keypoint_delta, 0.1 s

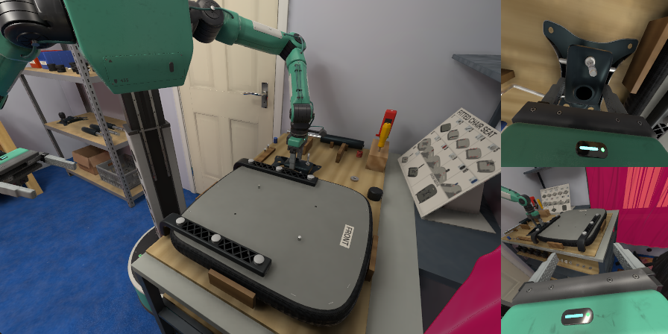R -486 294 455, 96 26 -7, -8 1 -100, 110. L 188 469 835, 0 100 -1, -50 -1 -87, 74. Base. Camera 523, -1 51 86, 100 1 0

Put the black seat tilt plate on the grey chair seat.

R500500500 L500500500505500509495500491 B500500500
